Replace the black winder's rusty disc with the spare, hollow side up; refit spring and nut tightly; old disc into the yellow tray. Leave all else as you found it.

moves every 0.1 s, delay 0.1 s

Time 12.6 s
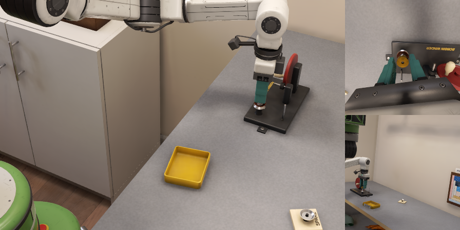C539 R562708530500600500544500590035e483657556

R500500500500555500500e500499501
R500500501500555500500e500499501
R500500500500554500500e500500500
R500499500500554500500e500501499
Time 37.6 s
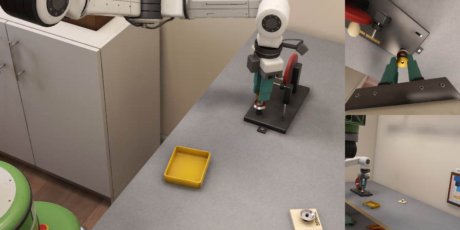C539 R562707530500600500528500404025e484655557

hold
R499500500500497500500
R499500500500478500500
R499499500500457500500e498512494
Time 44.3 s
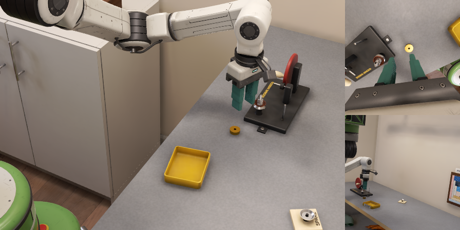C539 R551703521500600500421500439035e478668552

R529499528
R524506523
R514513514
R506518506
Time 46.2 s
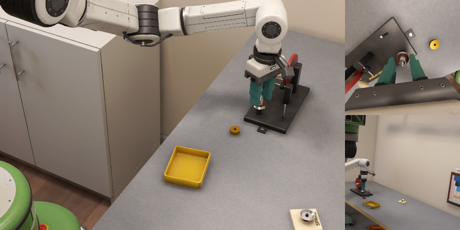C539 R562712531500600500421500439035e482665551

hold
R500500500500500500497
hold
R500499499500500500497
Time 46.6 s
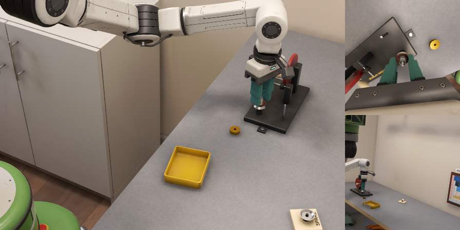C539 R562712531500600500421500439029e482665551

hold
R500499500500500500497
hold
R499500500500500500497
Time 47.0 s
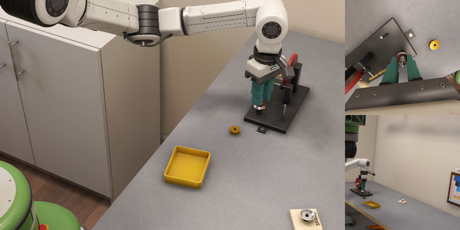C539 R562712530500600500421500439023e482665551

hold
R500500500500500500497
hold
R500499500500500500497
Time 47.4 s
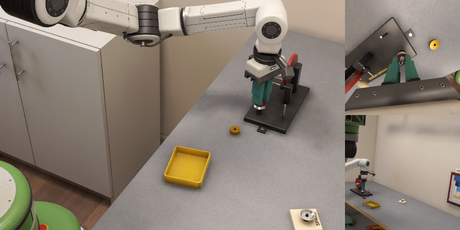C539 R562712531500600500421500439017e482665551

hold
R500500500500500500497
hold
R500497500
R499490500
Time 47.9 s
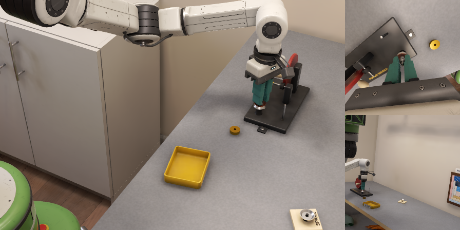C539 R562712531500600500421500439014e482665551

R499483500
R500479500
R500478497
R499482489
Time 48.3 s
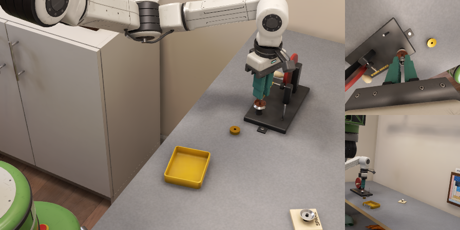C539 R562704530500600500421500439014e484662553

R497488478
R496494466
R496499458
R496508457
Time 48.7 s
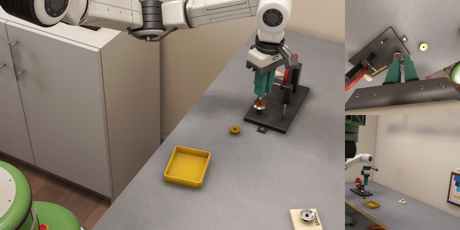C539 R560700519500600500421500439014e487663549

R496519462
R497531472
R498538482
R499537491
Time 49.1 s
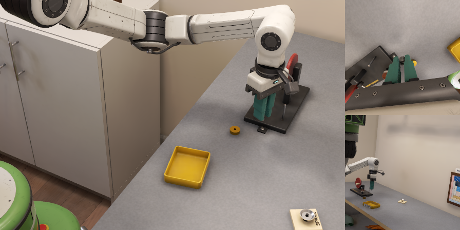C539 R559710505500600500421500439014e487670543

R499532497
R500524500
R500516500
R500507500
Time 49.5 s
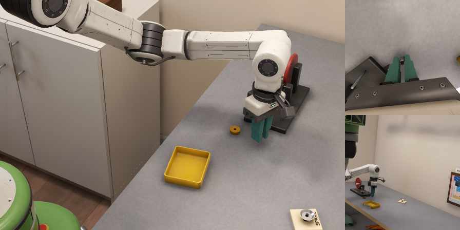C539 R559722504500600500421500439014e485674541

hold
hold
R500500500500500500530
hold
hold
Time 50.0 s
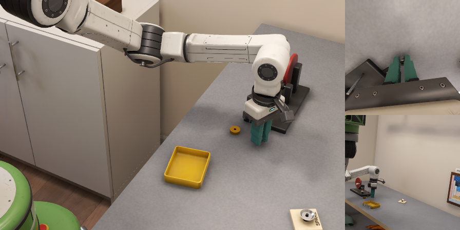C539 R559723504500600500421500439018e485674541

hold
hold
hold
hold
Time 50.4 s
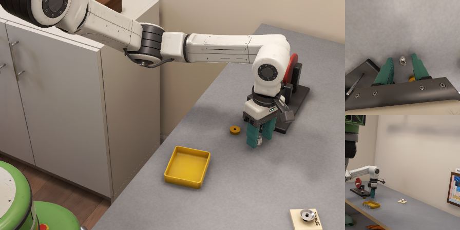C539 R559724504500600500421500439044e485674541

hold
R500496500
R500487500
R500477501
R500469503
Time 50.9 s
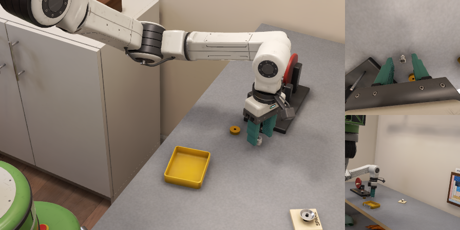C539 R559718504500600500421500439044e486672542

R500465509
R502463520
R503470533
R504483543
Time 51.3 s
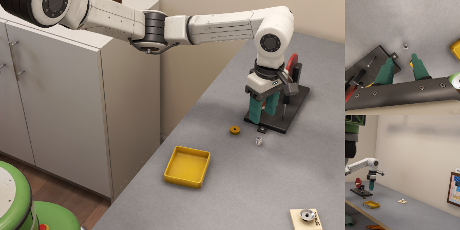C539 R560704512500600500421500439044e487665547

R504495546
R504504542e491497510
R503510531
R502517516
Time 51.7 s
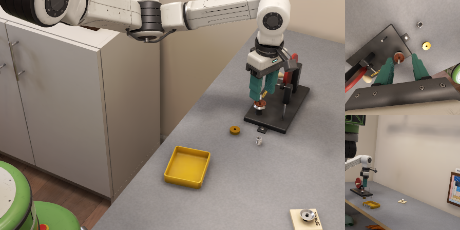C539 R561705529500600500421499439044e484663552

R501521505
R500521501
R499517500
hold
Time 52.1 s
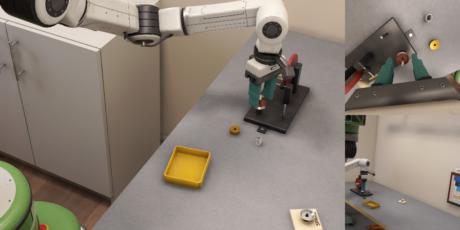C539 R562713530500600500421500439044e482666551

R500502500
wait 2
R500499500500500500497
R500499500500500500496
hold
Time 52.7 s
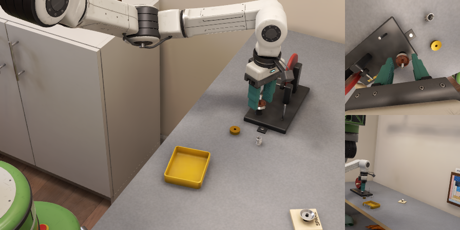C539 R562714531500600500421500439044e482666551

hold
R500500500500500500497
hold
R500500500500500500497
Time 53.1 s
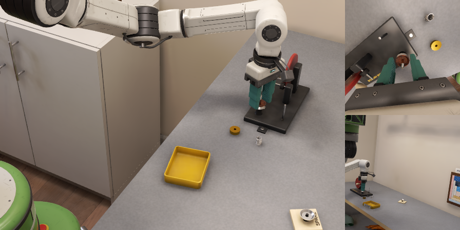C539 R562714531500600500421500439037e482666551

hold
R499499500500500500497
hold
R500500500500500500497
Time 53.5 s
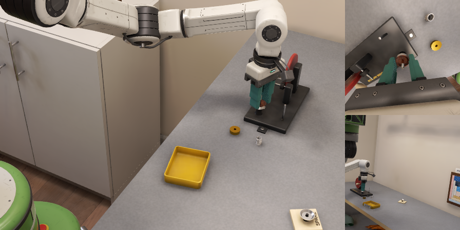C539 R562714531500600500421500439032e482666551

hold
R500497499
R500490500
R500483500
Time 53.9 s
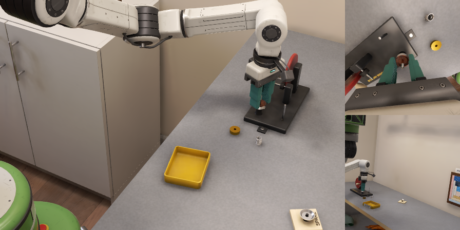C539 R562713530500600500421500439031e482666551

R500478500
R497478497500501500500
R492482492500502500500
R484487484500504500500
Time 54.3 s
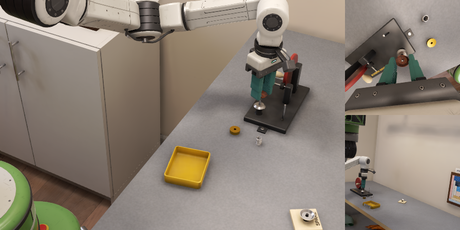C539 R561704530500600500420500440031e483663553

R475493474500507500500
R469497467500510500500
R466499465500512500500
R466500464500513500500e489506502
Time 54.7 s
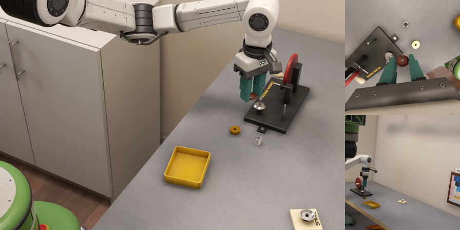C539 R550702518501600500414501449031e477668553

R466500464500514501500e492502503
R466500464500515501500e494504500
R465500463499515501500e496503500
R465500463499514501500e500497503
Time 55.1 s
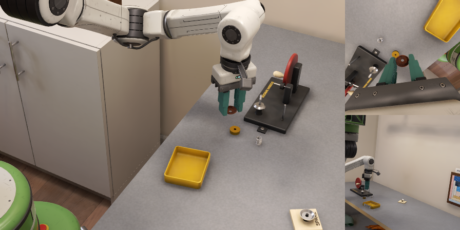C539 R535702503501600500405501468031e474669554

R466500464500514501500e503498500
R466502464500514500500e503505494
R466505465500512500500e503510490
R470511468500510501500
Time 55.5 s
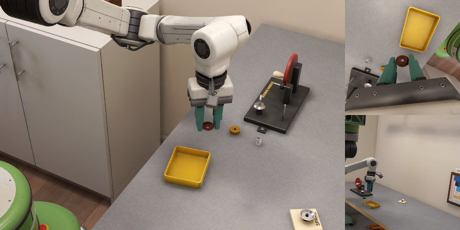C539 R520702488501600500401501488031e475670552

R477521476500508501500
R485528485499506500500
R492525492499503500500
R498517497
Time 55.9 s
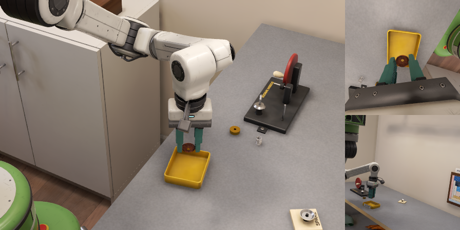C539 R511712479500600500400500499031e472676549

R500508499
R500502501
hold
hold
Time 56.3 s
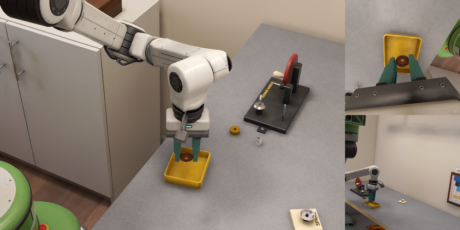C539 R511715479500600500400500499031e471677549

R501510499
R501520499e495502500
R501523499
R501519500
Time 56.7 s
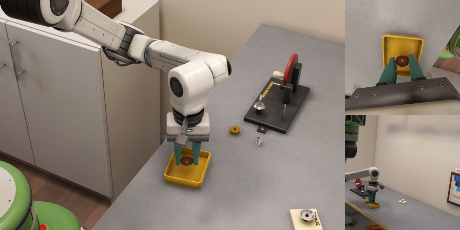C539 R511720478500600500400500499031e469678549

R501511500
R500504500
hold
hold
R500500500
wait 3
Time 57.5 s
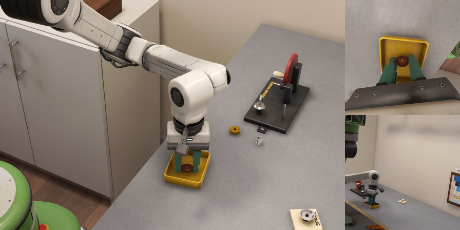C539 R512724478500600500400500499031e468678548

R500500500500500500511
hold
hold
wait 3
R500496500
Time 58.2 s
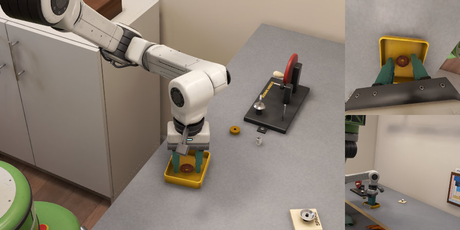C539 R512724478500600500400500499042e468678548

R500487500
R502479499
R506474495
R515476490e526492491
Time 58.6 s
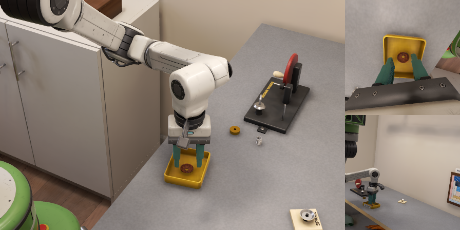C539 R513717478500600500400500499042e472677547

R529483482e537490483
R541491475
R545496472
R546499471
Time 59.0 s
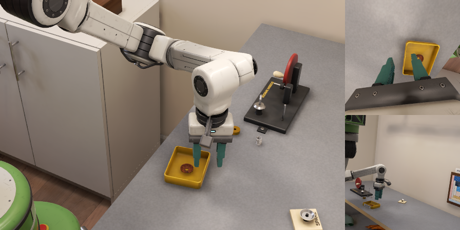C539 R528712468499600500400499499042e488673538

R547500471
R548501471
R547501472
R547500472
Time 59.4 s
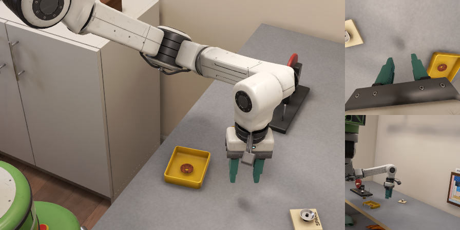C539 R548712455499600500400499499042e503667524

R547500472
R547500472
R546502473
R539505476
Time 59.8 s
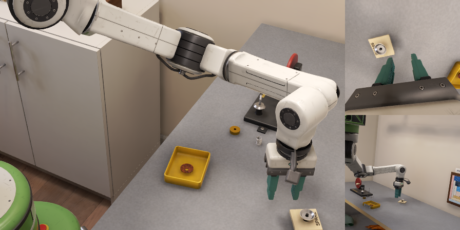C539 R567712443499600500400499499042e515658507

R527509484
R516509492
R507506498
hold
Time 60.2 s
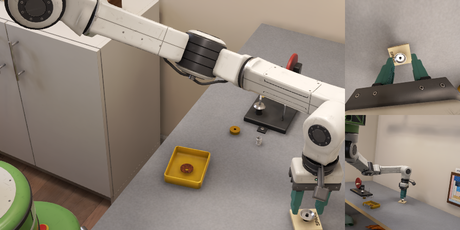C539 R575715438500600500400500499042e518655498

hold
hold
hold
R502503503
R504507504
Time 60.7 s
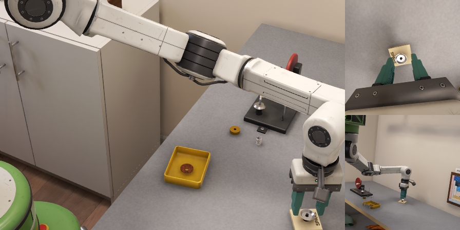C539 R575716438500600500400500499042e518655498

R503511503
R501513501
R500509501
hold
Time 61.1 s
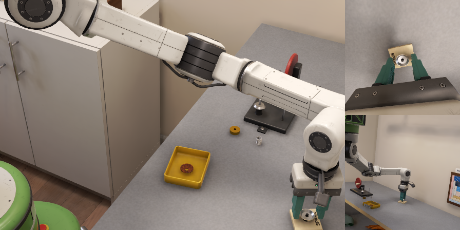C539 R576720439500600500400500499042e517656497

hold
R500499500500500500497
R500500500500500500496
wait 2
R500499500
R500499500500500500497
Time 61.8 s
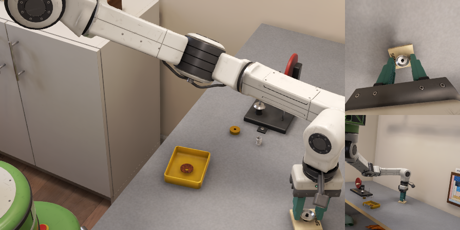C539 R576721439500600500400500499038e517656497

hold
R500500500500500500497
hold
R500499500500500500497
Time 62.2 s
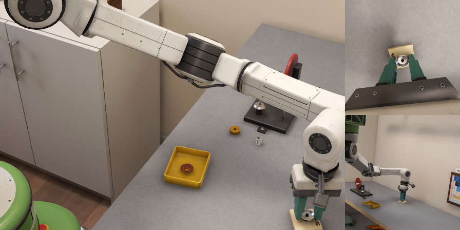C539 R576721439500600500400500499031e517656497

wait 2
R500498500
R500490500
R499479501
R499467505
